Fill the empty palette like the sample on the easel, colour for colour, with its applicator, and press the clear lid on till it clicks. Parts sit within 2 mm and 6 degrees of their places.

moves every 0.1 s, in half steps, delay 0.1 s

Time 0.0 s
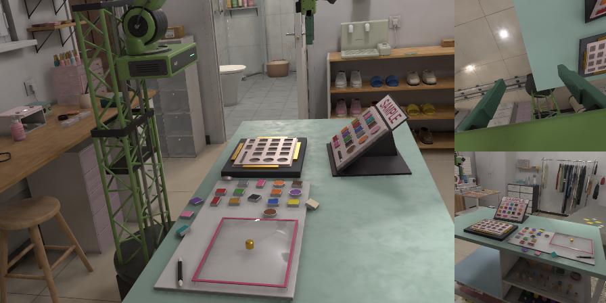C520 R569551652500600500479500402104e519385663

hold
B500500497
B500502490
B500503479
B500505468
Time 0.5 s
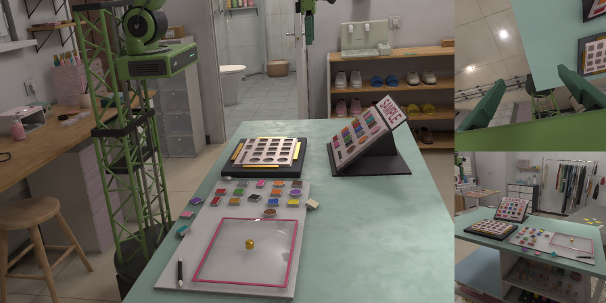C520 R569551649500600500477500403104e519385662

B500506459
B500508450
B499509443
B498510436
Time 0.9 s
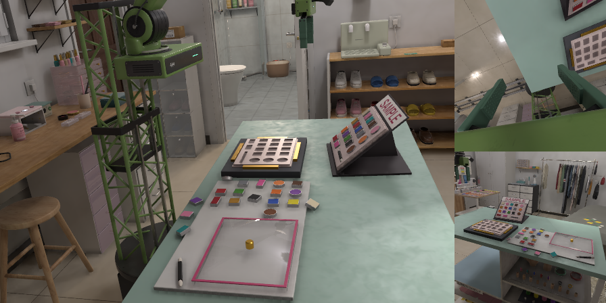C520 R564551633500600500466500406104e515385651

B498510430
B498511426
B497512423
B496512422
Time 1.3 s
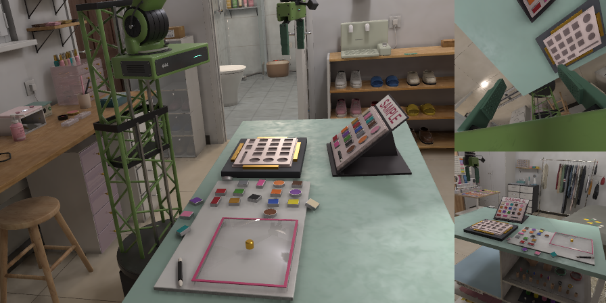C520 R546551602500600500444500417104e505385634

B495512422
B494511423
B494510425
B494509430
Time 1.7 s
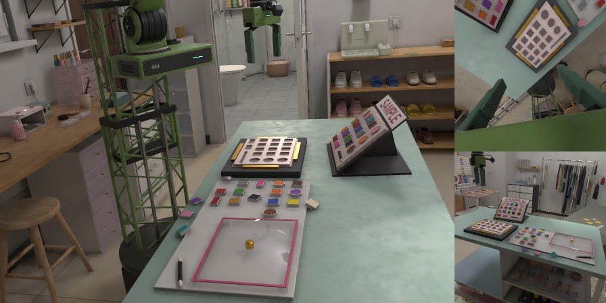C520 R520551577500600500426500433104e488385618

B494508435
B495507442
B495506450
B495504459
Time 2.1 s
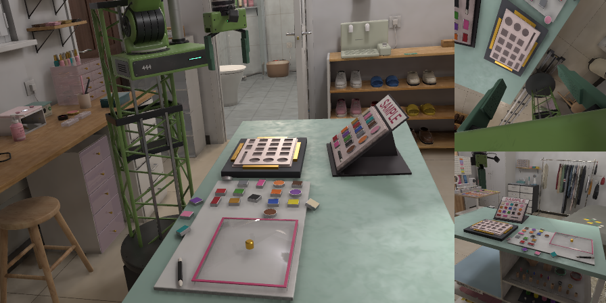C520 R495551562500600500415500448104e471385608

B496503468
B498503478
B499501488
hold
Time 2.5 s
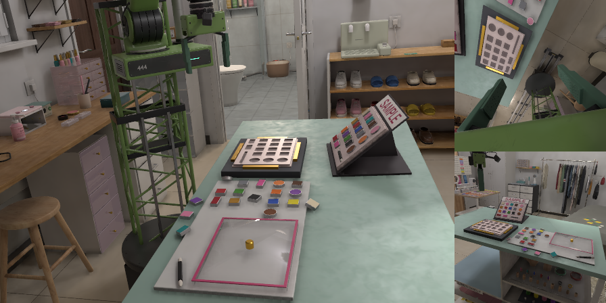C520 R483551557500600500410500456104e461385604

hold
hold
hold
hold
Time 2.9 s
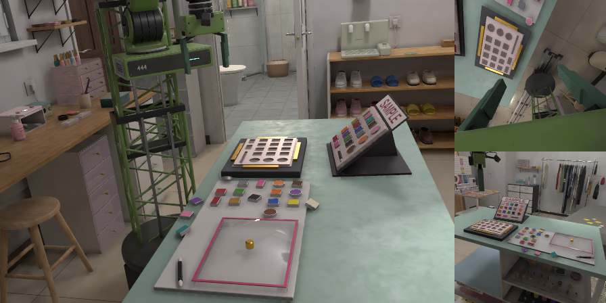C520 R482551557500600500410500456104e460385604

hold
hold
hold
hold
R500506500
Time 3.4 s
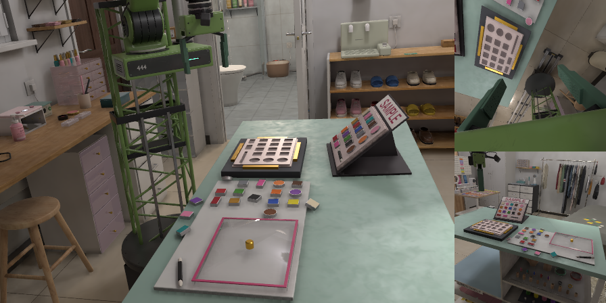C520 R482551557500600500410500456104e460385604

R500514500e500514500
R500526500e499526502
R500534500e499536502
R500542500e500540500
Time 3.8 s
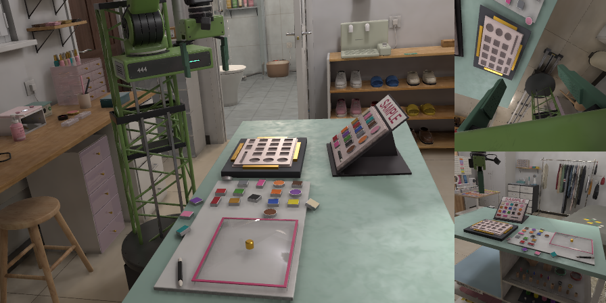C520 R482555557500600500410500456104e460388603

R500550500e503546495
R500552500e504548493
R500544500e501544498
R500540500e500540500
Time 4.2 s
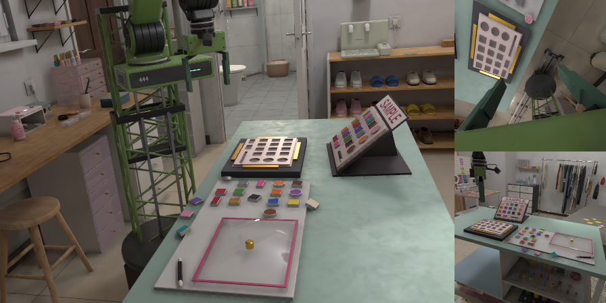C520 R482565557500600500410500456104e460398602

R500538500e499538502
R500542500e500542500
R500540500e500542500
R500542500e500540500
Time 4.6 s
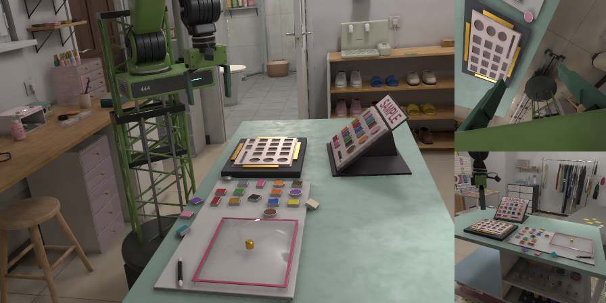C520 R482574557500600500410500456104e460407603

R500540500e500540500
R500540500e500540500
R500538500e499538502
R500542500e500542500
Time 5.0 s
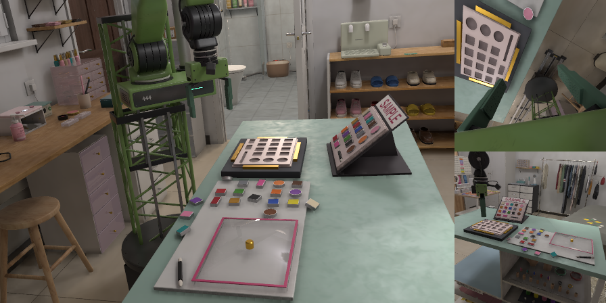C520 R482583557500600500410500456104e461416602

R500542500e500542500
R500540500e500540500
R500538500e500538500
R500538500e500538500
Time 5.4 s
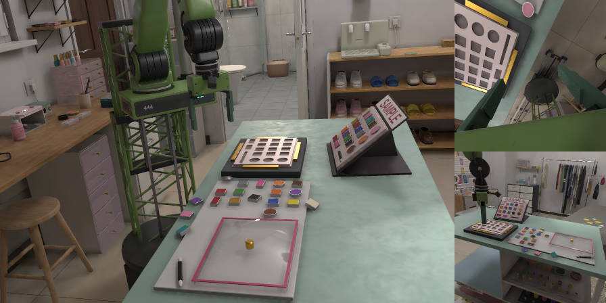C520 R482592557500600500410500456104e460425602

R500538500e501538502
R500538500e501540502
R500538500e499540502
R500534500e498536507
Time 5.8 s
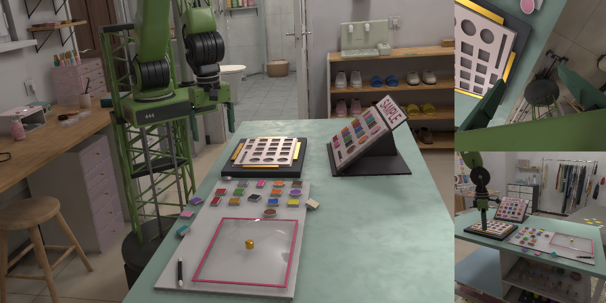C520 R482601557500600500410500456104e460433603

R500522500e496528507
R500512500e497514505
hold
hold
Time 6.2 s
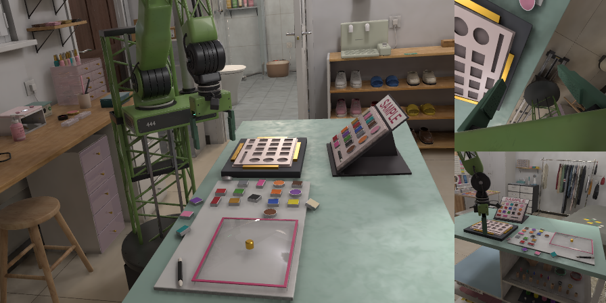C520 R482606557500600500410500456104e460439604

hold
hold
R513502488500494500460
R526504474500488500460
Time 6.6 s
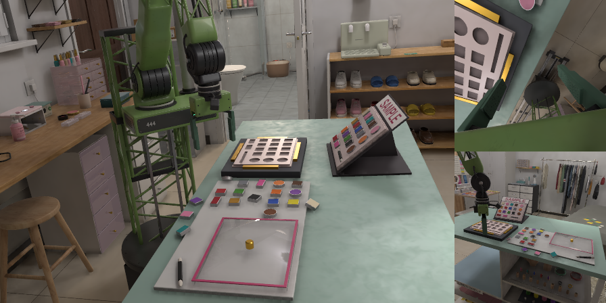C520 R482606557500600500411500455104e460439604

R544510458500480500460
R559512446500474500460
R571514434500470500461
R573512429500468500500
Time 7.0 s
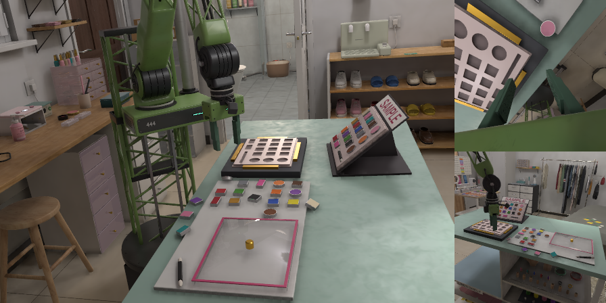C520 R493608547500600500419500441053e465444600

R573512429500468500500
R575514429500466500500
R575514429499466498500
R575514429498466499500
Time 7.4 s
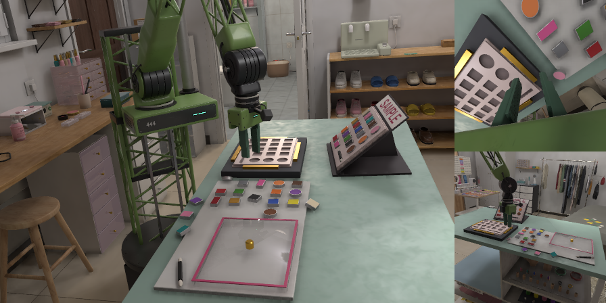C520 R510611531499600501437500422035e474454592

R575514429498466499500
R575516429500468500500
R570516432500470500500
R562516441499472498500
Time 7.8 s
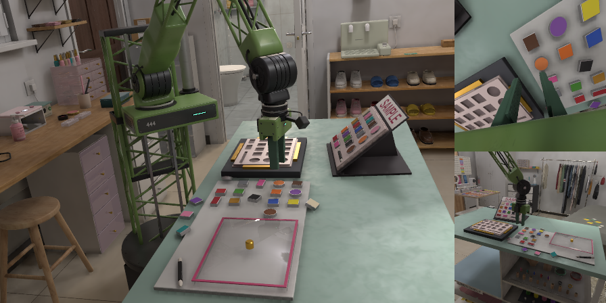C520 R526614515499600501458500409035e483466584

R544516458498478499500
R528518475498486499500
R514512490
R503504495500498500500
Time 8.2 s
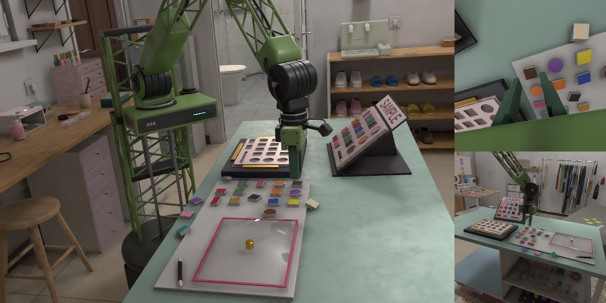C520 R535617507500600500472500404035e489475579

hold
hold
R499516502499500498500
R499532502
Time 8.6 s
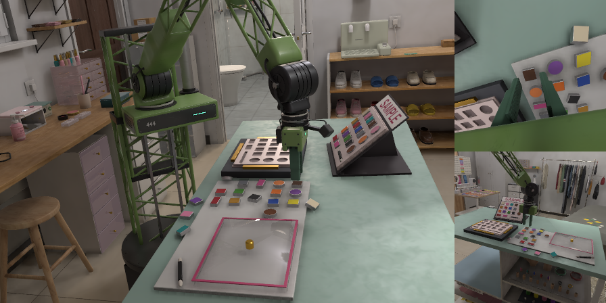C520 R535618507500600500472500404035e490476578

R500532500
R500522500
R500510500
hold
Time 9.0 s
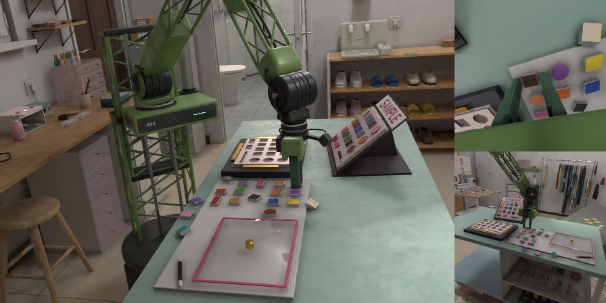C520 R535624507500600500472500404035e491479576

hold
hold
R500500500498500501465
hold
hold
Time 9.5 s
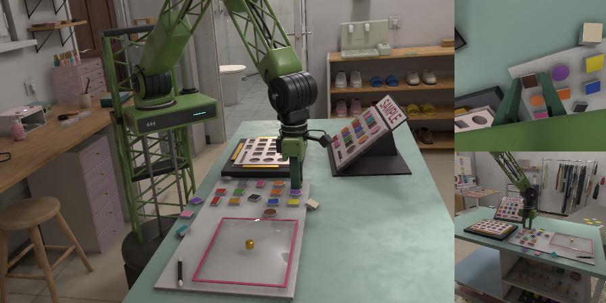C520 R535624507500600500472500404032e491479576

hold
hold
hold
R500492500
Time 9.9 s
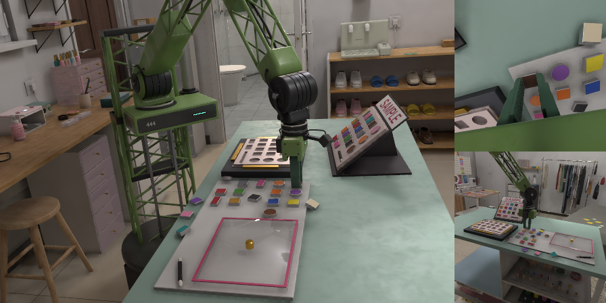C520 R535624507500600499472499404025e491479576

R500478500
R499466517
R496458545500498500500
R494462574
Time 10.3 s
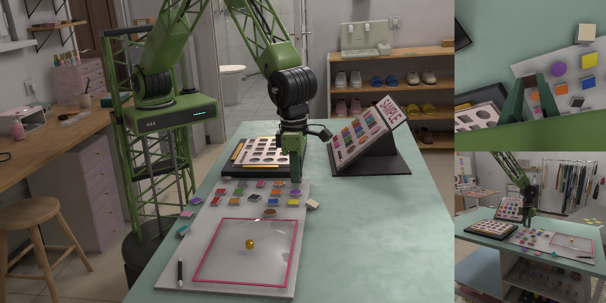C520 R535620508500600499472499404025e490476579

R494478595502496499500
R493494608
R492498610502496501500
R493498606
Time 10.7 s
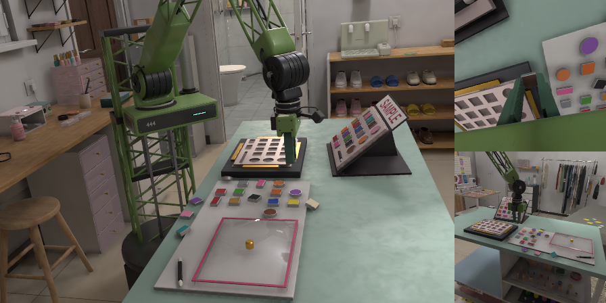C520 R533615528501600499475500403025e490464590

R493500600501496502500
R494506581
R496512553502498499500
R498514528
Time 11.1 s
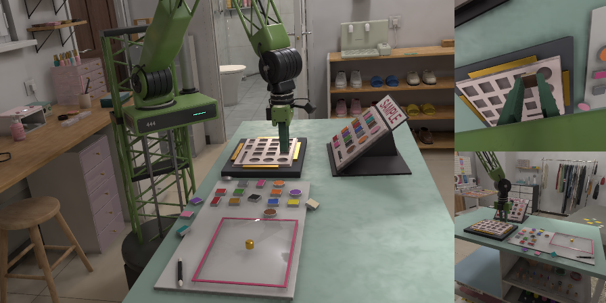C520 R532615549500600499477499403025e491456601

hold
R501502502
hold
hold
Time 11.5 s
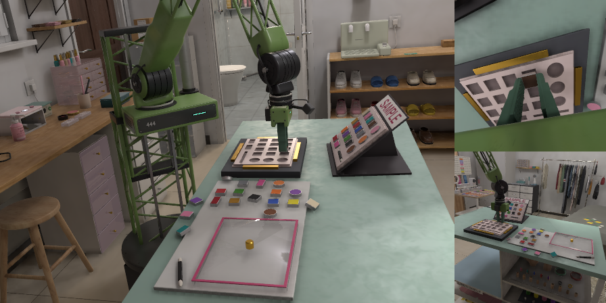C520 R532616553500600500478500403025e492456601

R500506500
R502512499
R502514499
R500510500
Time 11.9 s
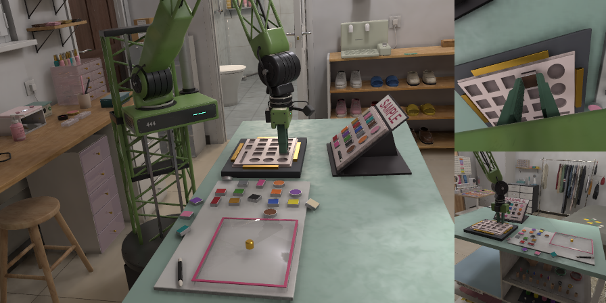C520 R532618552500600500478500403025e493457600

R500508500
R500508500
hold
R500502500
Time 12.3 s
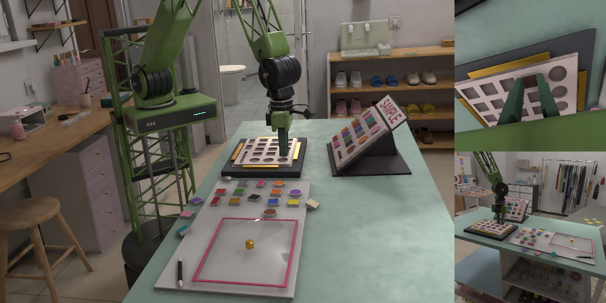C520 R532620552500600500478500403025e494458600

hold
hold
R500502500500500500510
R500502500500500500505
hold
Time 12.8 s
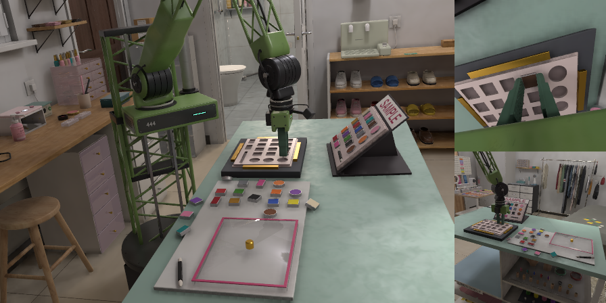C520 R532620552500600500478500403026e494458600

hold
R501498502
R500486500
R495478497499494502500
R485480492496482507500
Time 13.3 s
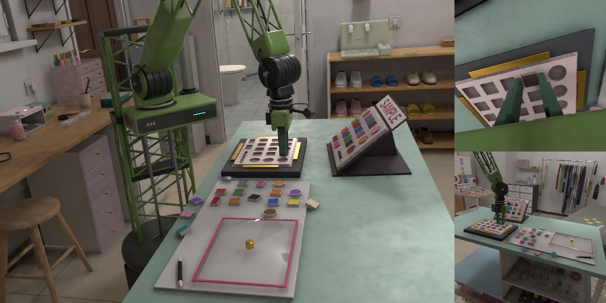C520 R532619552500600500478500403030e493457600

R475490486493474510500
R468494482491470511500
R465496481491468513500
R465498481493468512500
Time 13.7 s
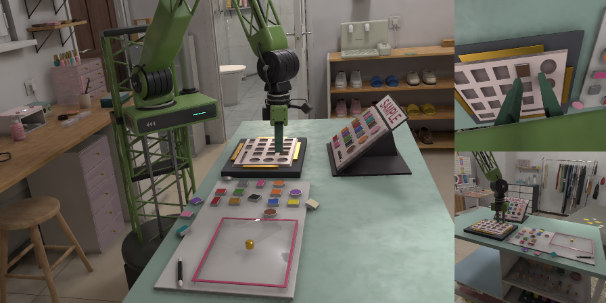C520 R528616550495600496492495400030e491455602

R465498481493468512500
R465498481491468513500
R466500483491468513500
R465500481491470513500
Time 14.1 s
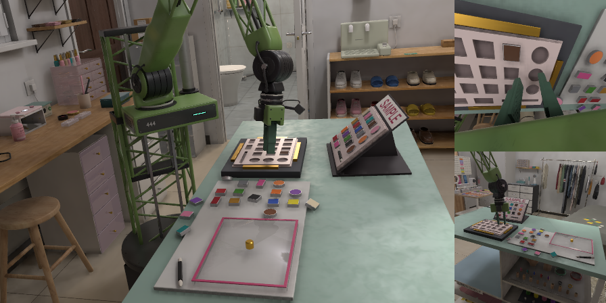C520 R519615546487598487521489403030e490454602

R465496481491470513500
R466498483491468513500
R466498483491468513500
R466498483491468513500
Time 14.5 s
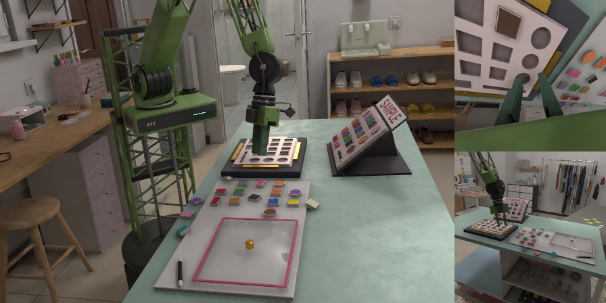C520 R513615542483596478542487410030e488454601

R466498483491468513500
R467498480491468511500
R467498480493468512500
R467498480491470513500
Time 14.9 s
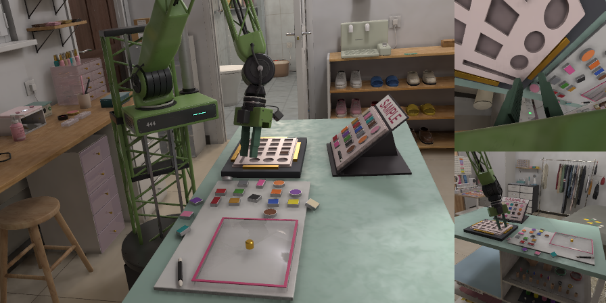C520 R504614538481592466566487426030e486453601

R467500480491470513500
R469500480491468513500
R469502480491468513500
R472506481493468510500
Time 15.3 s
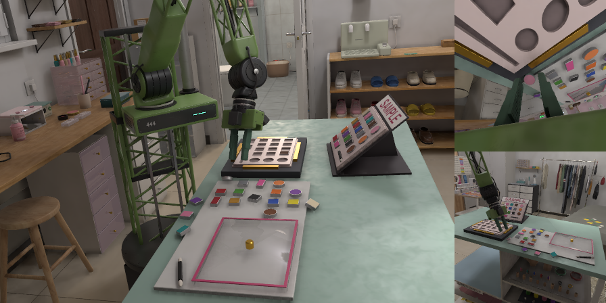C520 R497614533481588456583490445030e483452599

R476510480493468510500
R478512481491470513500
R487512485493474510500
R493510490494478508500
